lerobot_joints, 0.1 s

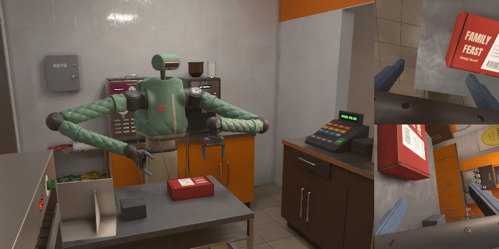R joints 69 73 -115 140 -41 -45 19, 554 -214 166, 84 48 -27, 26 8 96, 110. L joints 59 47 -66 123 72 -101 67, 628 163 202, 0 0 -100, -5 -100 0, 110. Torso joints 848. Base. Camera 2336 -551 775, -93 30 -19, 31 95 -2
{"right_j1.pos": 69.0, "right_j2.pos": 72.7, "right_j3.pos": -115.4, "right_j4.pos": 140.1, "right_j5.pos": -41.3, "right_j6.pos": -45.2, "right_j7.pos": 19.1, "right_grip.pos": 100, "left_j1.pos": 59.1, "left_j2.pos": 46.9, "left_j3.pos": -66.1, "left_j4.pos": 122.9, "left_j5.pos": 72.3, "left_j6.pos": -101.2, "left_j7.pos": 67.0, "left_grip.pos": 100, "t1.pos": 848.3, "forward.pos": 0.0, "left.pos": 0.0, "turn_left.pos": 0.0}

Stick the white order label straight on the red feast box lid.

{"right_j1.pos": 69.0, "right_j2.pos": 72.5, "right_j3.pos": -115.4, "right_j4.pos": 140.2, "right_j5.pos": -41.1, "right_j6.pos": -45.6, "right_j7.pos": 18.8, "right_grip.pos": 100, "left_j1.pos": 59.0, "left_j2.pos": 47.1, "left_j3.pos": -66.0, "left_j4.pos": 123.0, "left_j5.pos": 72.3, "left_j6.pos": -101.1, "left_j7.pos": 66.9, "left_grip.pos": 100, "t1.pos": 848.3, "forward.pos": -0.1, "left.pos": 0.0, "turn_left.pos": 0.0}
